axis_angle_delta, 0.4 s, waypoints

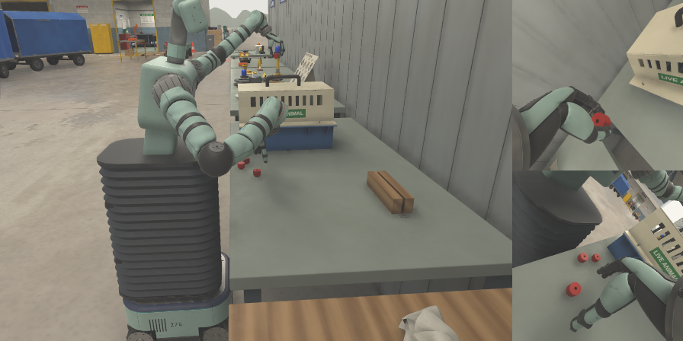R 360 -175 82, 1 0 -100, -22 98 0, 81, tips 14 -10 103, 18 87 105, 3 89 105. L 507 585 361, 0 0 -100, -98 20 0, 21, tips 13 -21 104, 18 -54 105, 4 -55 105. Base. Camera 260 -1379 507, 6 93 -37, 100 -7 -2

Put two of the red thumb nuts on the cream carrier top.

right position: -1.0 0.7 -1.3; gripper: 7.1; thumb: -0.1 1.1 0.1; index: 0.0 -0.6 0.0; middle: 0.0 -0.8 0.0
left position: 0.0 0.0 0.0; gripper: 0.6; thumb: 0.1 -1.3 -0.3; index: -0.1 0.7 -0.2; middle: 0.0 0.5 -0.2
base: 0.0 0.0 0.0
